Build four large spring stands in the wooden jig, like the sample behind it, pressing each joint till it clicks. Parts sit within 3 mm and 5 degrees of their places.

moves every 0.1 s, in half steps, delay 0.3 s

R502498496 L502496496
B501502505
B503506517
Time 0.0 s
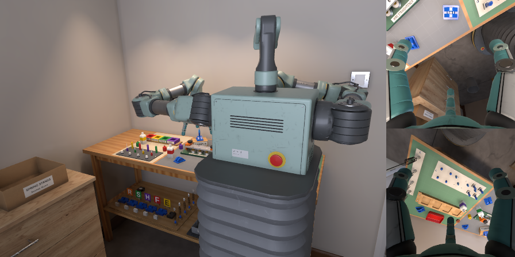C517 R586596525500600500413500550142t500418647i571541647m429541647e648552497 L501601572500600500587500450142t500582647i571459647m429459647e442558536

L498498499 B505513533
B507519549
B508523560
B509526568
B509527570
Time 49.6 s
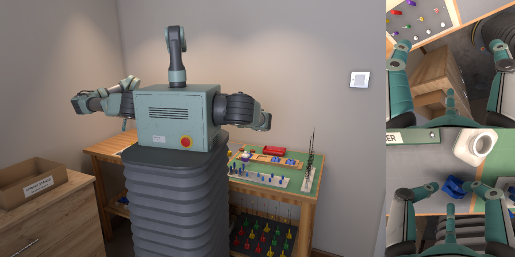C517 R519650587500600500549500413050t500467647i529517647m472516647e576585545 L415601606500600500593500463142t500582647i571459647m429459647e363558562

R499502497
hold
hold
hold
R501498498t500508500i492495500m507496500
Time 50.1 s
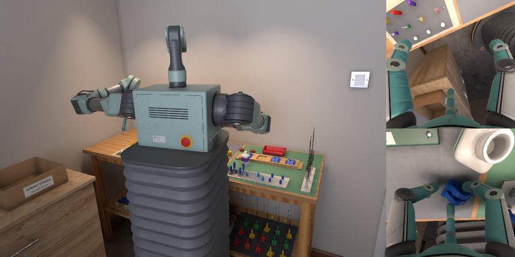C517 R519654588500600500549500413050t500467647i529517647m472516647e574588544 L415601606500600500593500463142t500582647i571459647m429459647e363558562

Rt500512500i489494500m510494500
Rt500512500i489494500m510494500
Rt500503499i496497498m504498498
Rt500502498i493496496m507497496
Rt500504497i490495494m511495494
hold
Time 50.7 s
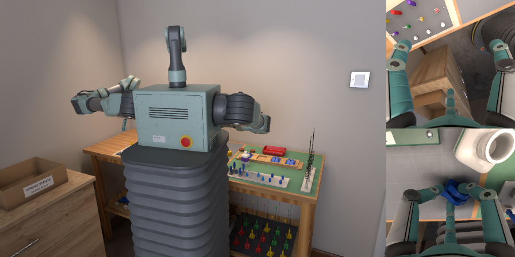C517 R519655588500600500549500413031t500478647i521512648m478512647e574588544 L415601606500600500593500463142t500582647i571459647m429459647e363558562

R502494496i490497496m510496496
R502486496
R502470496
R503442499
R505412498500502500500
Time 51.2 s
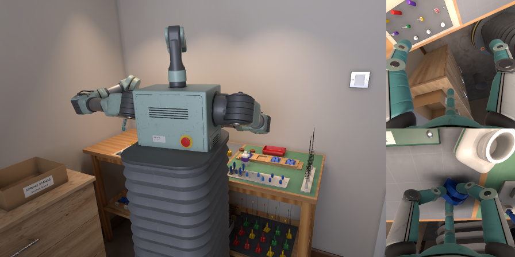C517 R519654588500600500549500413026t500482644i521508645m479509645e574588544 L415601606500600500593500463142t500582647i571459647m429459647e363558562

R521388502500508500500
R540380504500516500500
R572392513500528500500
R599412517500538500500e559452480
R623438522500546500500
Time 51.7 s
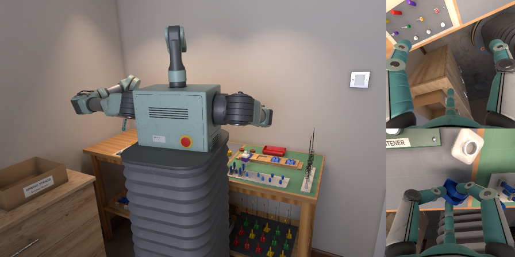C517 R520640588500600500547500412026t500482644i521508645m479508645e577581546 L415601606500600500593500463142t500582647i571459647m429459647e363558562

R634456523500552500500
R639470525500554500500
R641478526500554500500
R641486526500554500500
R643490527501554498500
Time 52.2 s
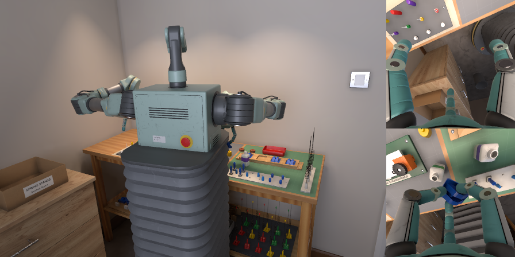C517 R542626592500600500520500402026t500482644i521508645m479508645e589570542 L415601606500600500593500463142t500582647i571459647m429459647e363558562

R643496527501556498500
R642502524501556498500
R637518524500554500500
R625538521500548500500
R601572516500538500500
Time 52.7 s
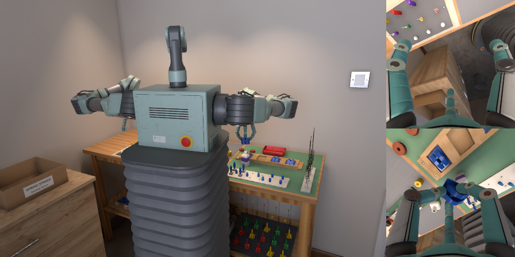C517 R570624598500600500481500402026t500482644i521508645m479508645e599567534 L415601606500600500593500463142t500582647i571459647m429459647e363558562

R571598510501526498500e479560501
R538608503501516498500e473566505
R518596500e471562504
R505564498
R502532496
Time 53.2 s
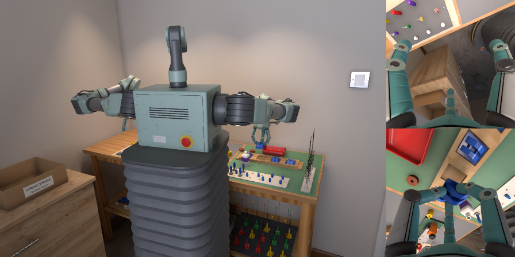C517 R591633602499600499455499411026t500482644i521508645m479508645e601572532 L415601606500600500593500463142t500582647i571459647m429459647e363558562

hold
hold
hold
hold
hold
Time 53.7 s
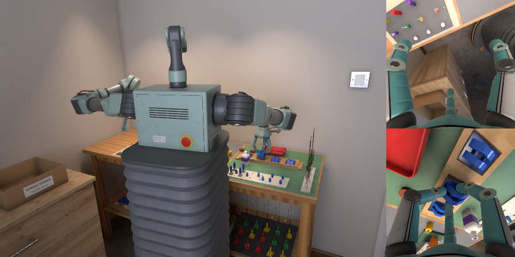C517 R593647603500600500452500412026t500482644i521508645m479508645e598580532 L415601606500600500593500463142t500582647i571459647m429459647e363558562

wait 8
R500508496
R501518494502502501500
R501522494
R500520496
R500518496
R499520497
hold
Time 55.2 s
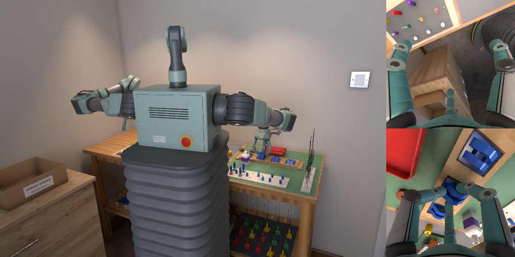C517 R593649602500600500451500413026t500482644i521508645m479508645e597581532 L415601606500600500593500463142t500582647i571459647m429459647e363558562

R501506498
hold
hold
R500498496
hold
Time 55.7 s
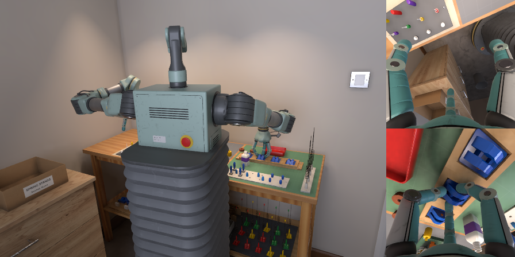C517 R593653602500600500451500413026t500482644i521508645m479508645e596583532 L415601606500600500593500463142t500582647i571459647m429459647e363558562

hold
hold
Rm510499497
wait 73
Rm509498497
R502496496t500498501i493500498m507500498
R502494496t500493502i499503500m502503500
R502490496t500490503i503505502m497505502
R499478497i504506501m497506501
R500460496i503506501m498506501
R499430497500498500500
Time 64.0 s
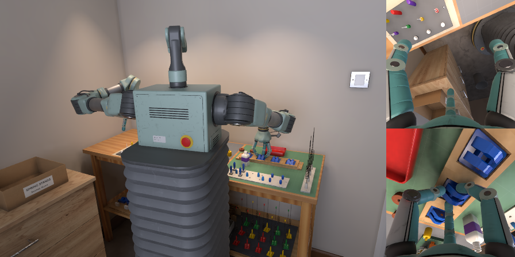C517 R593652602500600500451500413029t500479645i522508645m478509645e596583532 L415601606500600500593500463142t500582647i571459647m429459647e363558562

R498406495500496500500i500501500m500501500
R492392485500482500500
R484390474500468500500
R473410460500446500500
R465436449500430500500
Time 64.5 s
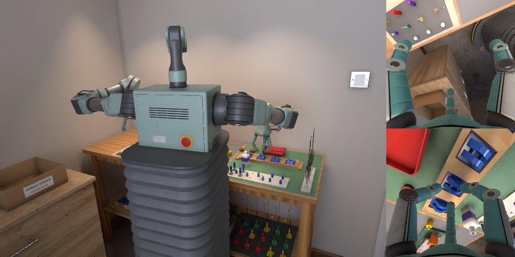C517 R593641602500600501452501412040t500473647i525514647m476515646e599578531 L415601606500600500593500463142t500582647i571459647m429459647e363558562

R459464442498420499500
R455480441498416499500
R454492440497414501500e520494477
R455496441499414502500
R455502441499414502500
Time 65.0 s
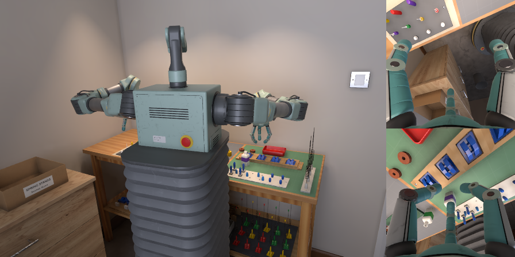C517 R587627594501600501492501400040t500472647i524514646m476514646e607568526 L415601606500600500593500463142t500582647i571459647m429459647e363558562

R455504441500414500500
R455506441500414500500
R455508441500414500500
R455508441499416502500
R455510441499416502500
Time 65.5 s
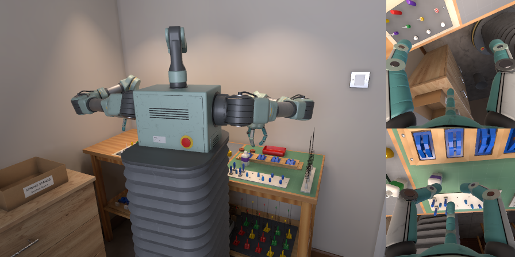C517 R577627582500600501551500414040t500472647i524514646m476514646e611566521 L415601606500600500593500463142t500582647i571459647m429459647e363558562

R455510441500414500500
R455512441500414500500
R455512441500414500500
R456514439498414499500
R455516441500414500500
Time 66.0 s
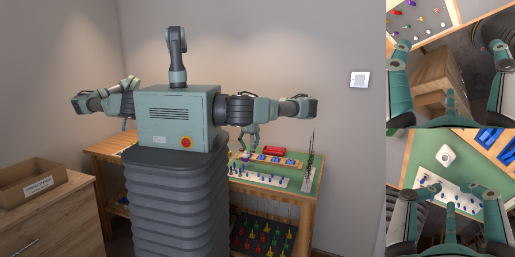C517 R568629571500600501591500458040t500472647i524514646m476514646e614565518 L415601606500600500593500463142t500582647i571459647m429459647e363558562

R455518441500416500500e496504505
R455524442499416502500e496510505
R458532444497420501500
R468544456499438502500
R480552468500458500500
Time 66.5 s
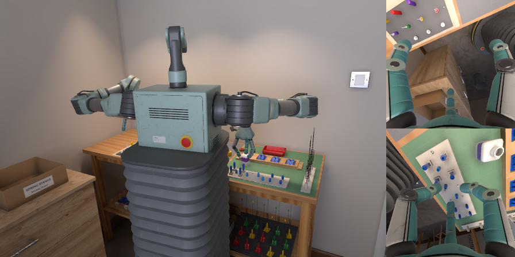C517 R559633559500600501599499517040t500472647i524514646m476514646e614563517 L415601606500600500593500463142t500582647i571459647m429459647e363558562

R489542481500478500500
R495524491
hold
hold
hold
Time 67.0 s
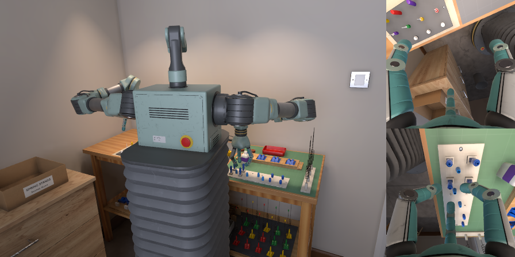C517 R553641552500600500586500551040t500472647i524514646m476514646e613567518 L415601606500600500593500463142t500582647i571459647m429459647e363558562

hold
R501514498
R500530500
R500540500
R501536498
R502524496
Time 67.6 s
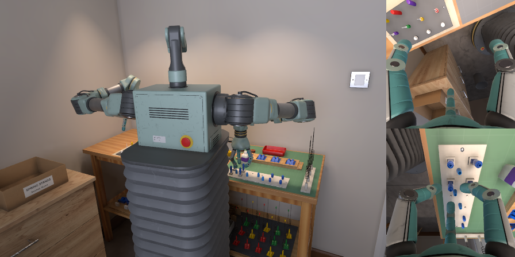C517 R553643552500600500586500551040t500472647i524514646m476514646e613568518 L415601606500600500593500463142t500582647i571459647m429459647e363558562

hold
hold
hold
hold
Rt500505500i496498500m504497500
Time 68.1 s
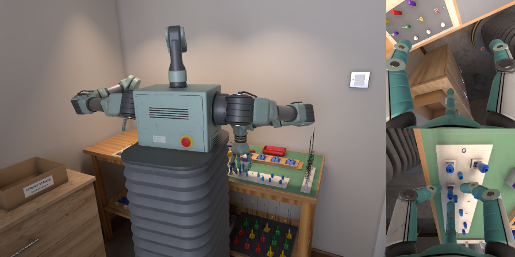C517 R553649553500600500586500551040t500472647i524514646m476514646e612572518 L415601606500600500593500463142t500582647i571459647m429459647e363558562

hold
Rt500505500i496498500
Rt500505500i496497500m504498500
Rt500505500i496497500m504498500
Rt500505500i496497500m504498500
Rt500505500i496498500m504498500
Rt500505500i496498500m504497500
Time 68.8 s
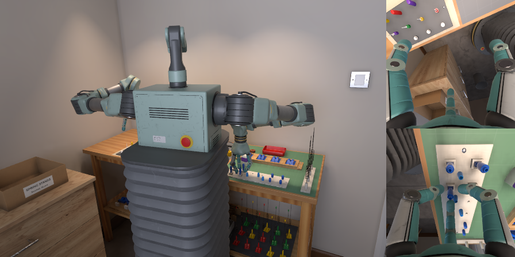C517 R553649553500600500586500551031t500478647i521512646m479512646e612572518 L415601606500600500593500463142t500582647i571459647m429459647e363558562

Rt500505500i496498500m504497500
Rt500505500i496498500m504497500
Ri496497500m505498500
Ri496497500m505498500
Rt500503498i496498498m504498498
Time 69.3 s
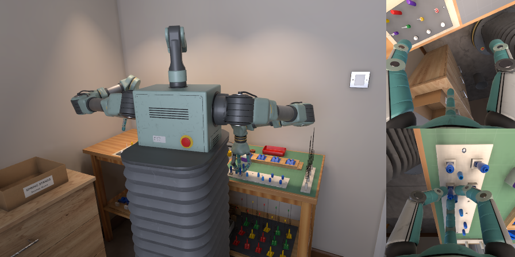C517 R553649553500600500586500551016t500486647i515508647m485508647e612572518 L415601606500600500593500463142t500582647i571459647m429459647e363558562

Rt500508496i490495494m509495494
Rt500513493i484492490m515491490
Rt500513493i483491489m516491489
hold
hold
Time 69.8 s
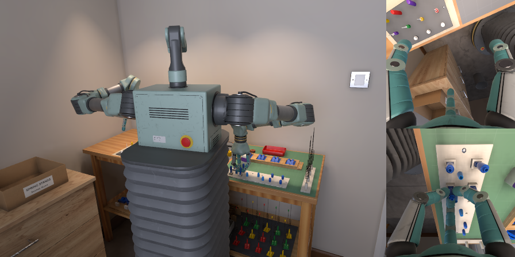C517 R553649553500600500586500551008t500490646i511506646m489506646e612572518 L415601606500600500593500463142t500582647i571459647m429459647e363558562

hold
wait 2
R501496498
R501486498
R501468498
R500442500
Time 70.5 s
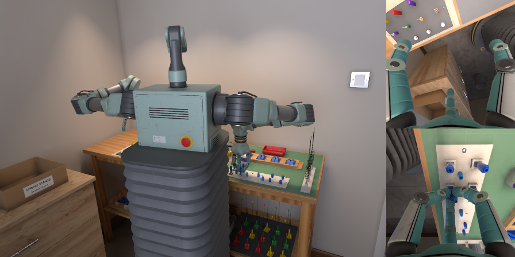C517 R553649553500600500586500551006t500491645i511506646m489505645e612572518 L415601606500600500593500463142t500582647i571459647m429459647e363558562

R498416504
R490402522
R480404550
R475422583
R478446614m516493491
